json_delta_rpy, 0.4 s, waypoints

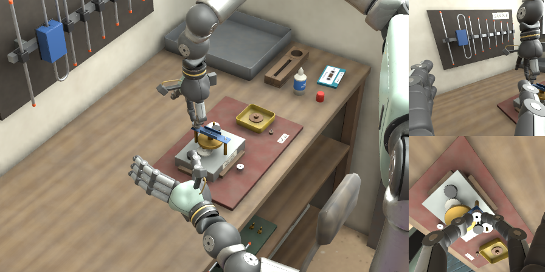R 568 -209 122, 0 0 -100, 54 -84 0, 11, tips 0 -15 145, 23 102 130, 0 14 147, -23 102 129. L 576 72 225, 66 -74 15, -70 -67 -24, 126, tips 0 76 145, 23 -74 147, 0 -74 147, -23 -74 147. Base. Camera 278 1133 1249, 15 -74 -65, -98 -19 -1

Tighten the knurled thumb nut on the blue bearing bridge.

{"right": {"position": {"x": 0.8, "y": -0.3, "z": -1.0}, "rotation": {"roll": 0.0, "pitch": 0.2, "yaw": -56.1}, "grip": 0.00, "thumb": {"thumb_x": 0.0, "thumb_y": 6.8, "thumb_z": -2.4}, "index": {"index_x": 0.0, "index_y": -4.2, "index_z": 3.2}, "middle": {"middle_x": 0.0, "middle_y": -9.0, "middle_z": -4.0}, "ring": {"ring_x": 0.0, "ring_y": -6.0, "ring_z": 5.0}}, "left": {"position": {"x": 0.6, "y": -0.6, "z": -0.2}, "rotation": {"roll": 0.1, "pitch": 0.0, "yaw": 0.0}}, "base": {"forward": -0.1, "left": 0.0, "turn_left": 0.0}}
